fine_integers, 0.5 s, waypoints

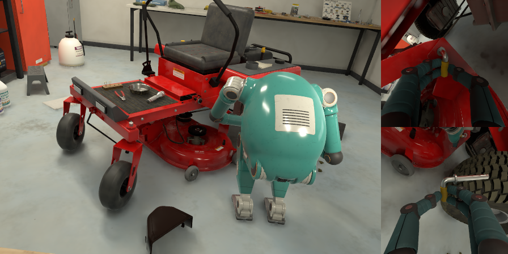R 478 -120 301, 68 46 -56, 71 -23 67, 7, tips 0 -13 145, 12 12 146, -12 10 146. L 712 151 268, 86 41 -31, 9 -72 -69, 8, tips 0 13 145, 12 -12 146, -12 -12 146. Base. Camera -1319 473 1189, 89 -1 -45, 3 -99 10
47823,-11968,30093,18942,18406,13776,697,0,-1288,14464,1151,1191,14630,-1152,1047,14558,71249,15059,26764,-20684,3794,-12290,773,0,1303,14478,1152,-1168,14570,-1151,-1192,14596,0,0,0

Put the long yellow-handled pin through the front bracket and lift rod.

47810,-11977,30127,18938,18403,13783,0,0,501,13576,1152,-368,13941,-1152,-500,13806,71266,15073,26764,-20741,3676,-12413,1853,0,1930,14520,1151,-1827,14593,-1151,-1872,14630,79,-5,6
